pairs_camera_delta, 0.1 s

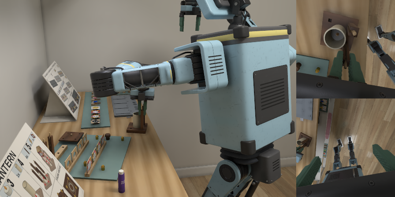R 228 -382 1439, -1 95 32, 80 -18 57, 110. L -29 69 1294, -2 95 32, 99 5 -9, 13. Base. Camera 578, 1 -95 -31

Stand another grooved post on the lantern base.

R: position x=+0 y=+0 z=+0 | L: position x=+0 y=+1 z=+0 rotation rx=+0.0 ry=+0.0 rz=-0.1 grip=+15 | base forward=+0 left=+0 turn_left=+0.0
